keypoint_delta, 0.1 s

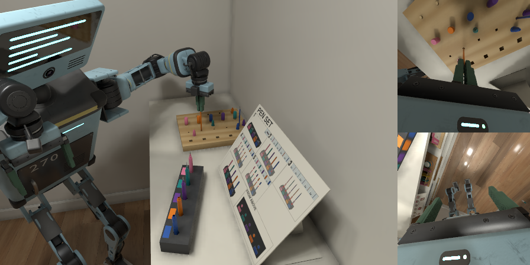R -386 424 487, 0 100 0, -62 0 -79, 110. L -14 542 1034, 0 100 0, 84 0 -55, 4. Base. Camera 1489, -2 54 84, 100 4 0

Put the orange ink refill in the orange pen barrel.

R500500500 L494472476497500503504500498
